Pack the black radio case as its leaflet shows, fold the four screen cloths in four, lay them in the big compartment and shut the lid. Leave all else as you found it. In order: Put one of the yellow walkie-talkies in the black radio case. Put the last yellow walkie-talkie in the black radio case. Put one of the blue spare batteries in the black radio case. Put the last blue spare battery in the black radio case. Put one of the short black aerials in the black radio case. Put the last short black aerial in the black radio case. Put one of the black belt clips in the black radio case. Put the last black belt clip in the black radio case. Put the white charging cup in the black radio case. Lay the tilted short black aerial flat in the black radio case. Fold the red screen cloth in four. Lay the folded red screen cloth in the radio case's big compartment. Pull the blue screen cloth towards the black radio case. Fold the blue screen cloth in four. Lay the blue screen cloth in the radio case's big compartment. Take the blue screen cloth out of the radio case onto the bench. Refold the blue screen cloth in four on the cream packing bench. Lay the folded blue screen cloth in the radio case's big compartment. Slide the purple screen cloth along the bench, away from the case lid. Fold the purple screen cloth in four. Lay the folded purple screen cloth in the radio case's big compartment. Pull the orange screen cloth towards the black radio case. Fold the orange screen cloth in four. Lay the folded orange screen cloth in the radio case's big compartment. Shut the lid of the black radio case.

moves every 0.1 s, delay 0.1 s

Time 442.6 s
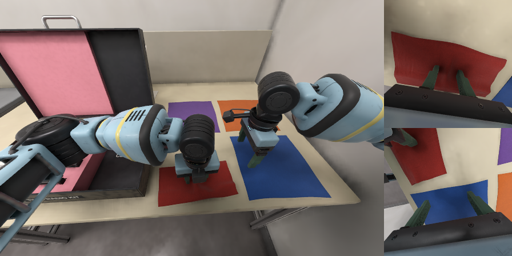C545 R544590309500600499493501600090e614548279 L503606292500600500599500512043e426556295 E500545

L500503500499500500493
hold
hold
hold
L501503499500500500492
hold
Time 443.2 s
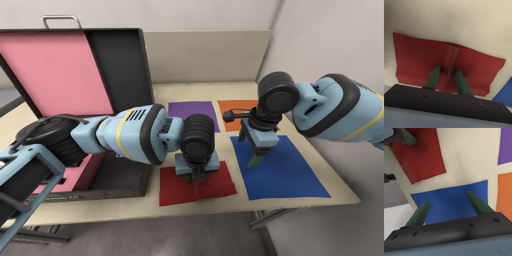C545 R544590309500600499493501600090e614548279 L503606292500600500599500512030e426556295 E500545

hold
L500503500
L500503500500500500493
hold
hold
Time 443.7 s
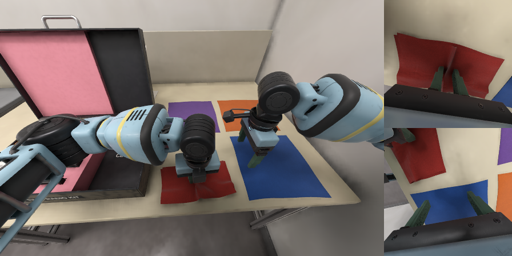C545 R544590309500600499493501600090e614548279 L503606292500600500599500513022e426556295 E500545

hold
L500503499500500500493
hold
hold
hold
L499503500500500500492
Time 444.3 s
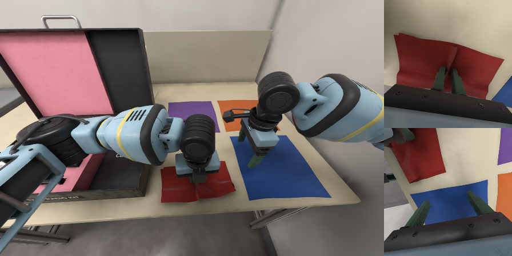C545 R544590309500600499493501600090e614548279 L503606292500600500599500513016e426556295 E500545

L499503500500500500492
L500503500500500500495
hold
hold
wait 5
L500499500
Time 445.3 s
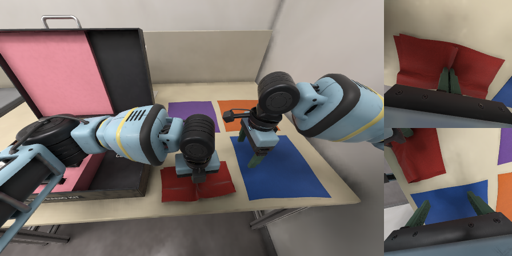C545 R544590309500600499493501600090e614548279 L503606292500600500599500513002e426556295 E500545

L500497500
L500494500
L500490499
L500488499
L500488500
